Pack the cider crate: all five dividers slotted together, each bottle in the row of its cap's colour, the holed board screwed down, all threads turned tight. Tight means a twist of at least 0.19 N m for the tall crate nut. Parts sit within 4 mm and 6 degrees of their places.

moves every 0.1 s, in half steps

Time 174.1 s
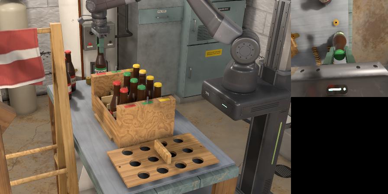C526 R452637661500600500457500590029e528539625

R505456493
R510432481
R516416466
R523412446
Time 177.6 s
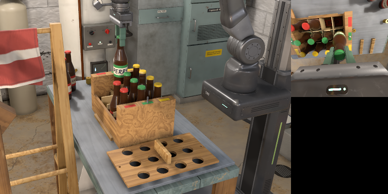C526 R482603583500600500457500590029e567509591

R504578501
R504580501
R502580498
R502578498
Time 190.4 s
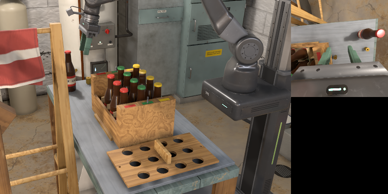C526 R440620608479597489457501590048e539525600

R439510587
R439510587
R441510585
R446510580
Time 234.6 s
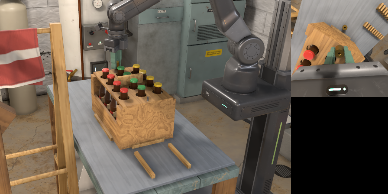C526 R477631596500600500553500585024e551517593

R502496500500614500500
R502496500500614500500
R502496500500612500500
R502496500500612500500
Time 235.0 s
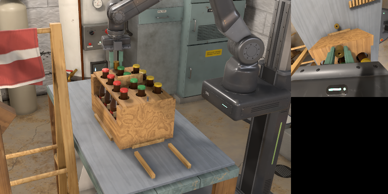C526 R477631595500600500599500517024e551517593

R502496500500614500500
R502496500500614500500
R502496500500614500500
R502496500500614502500
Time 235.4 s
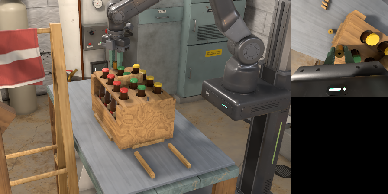C526 R476632595500600500585500447024e551517593

R502496500500614502500
R502496500500588500500
R502496500500544500500
hold
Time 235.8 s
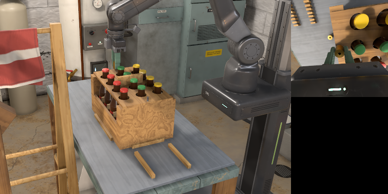C526 R476632596500600500538500408024e551517593

hold
R502496500500500500510
R502496500500500500509
hold
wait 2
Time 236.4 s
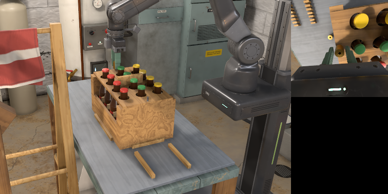C526 R476631596500600500538500408033e551517593

R504498501
R504500501500492500500
R504500501500452500500
R502498500500412500500
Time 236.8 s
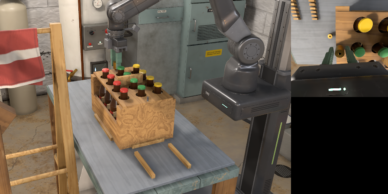C526 R477631596500600500559500419033e551517593

R502498498500392500500
R502498498500386500500
R502498500500386500500
R502498500500386500500
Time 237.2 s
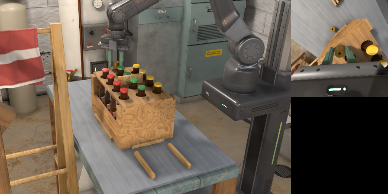C526 R476631596500600500599500489033e551517593

R502498500500386500500
R502498500500388500500
R502498500500388500500
R504500501500386500500
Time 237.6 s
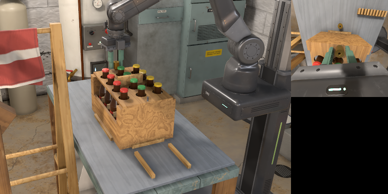C526 R476631596500600500575500566033e551517593

R504500499500386500500
R502498498500386500500
R502498500500386500500
R502498500500388500500
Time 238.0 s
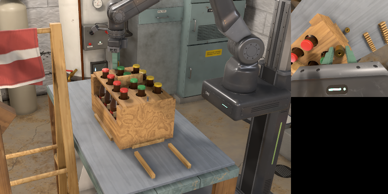C526 R476631596500600500511500599033e551517593

R502498500500388500500
R502498500500386500500
R502498500500386500500
R502498500500388500500
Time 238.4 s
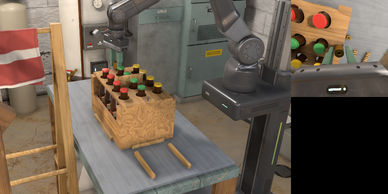C526 R476631596500600500434500575033e551517593

R502498498500388500500
R502500498500386500500
R502500500500386500500
R504498501500386500500
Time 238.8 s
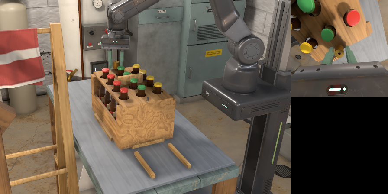C526 R476631596500600500400500490033e551517593

R504498501500386502500
R502498500500388502500
R502498500500388500500
R502498500500386500500
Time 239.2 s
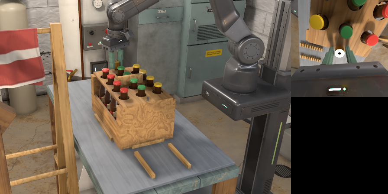C526 R476631596500600500440500420033e551517593

R502498498500386500500
R502498500500394502500
R502498500500434502500
R502498500500476500500
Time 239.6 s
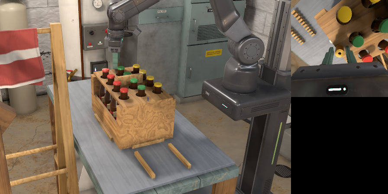C526 R476631596500600500497500400033e551517593

hold
R502500498500500500467
hold
hold
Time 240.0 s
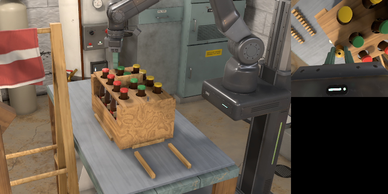C526 R476631596500600500498500400023e551517593

hold
R502498500500508500500
R502498500500546500500
R502498500500588500500
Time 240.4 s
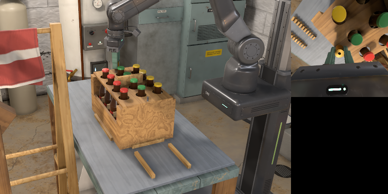C526 R476631596500600500475500403023e551517593

R502498500500610500500
R502498500500614500500
R502498500500614500500
R502498500500612500500
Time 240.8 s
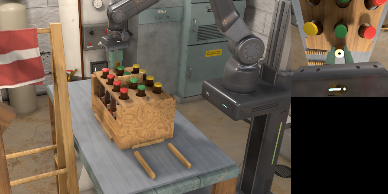C526 R476631596500600500411500454023e551517593

R502498500500612500500
R502498500500614500500
R502498500500614500500
R502498500500614500500
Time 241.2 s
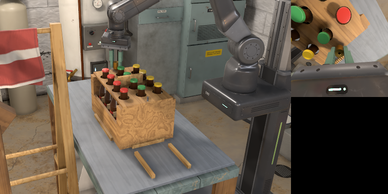C526 R477631596500600500406500535023e551517593

R502498500500614500500
R502498500500614500500
R502498500500612500500
R502498500500612500500
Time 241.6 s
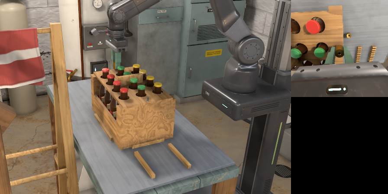C526 R477631596500600500463500593023e551517593

R502498500500614500500
R502498500500614500500
R502498500500614500500
R502498500500614500500
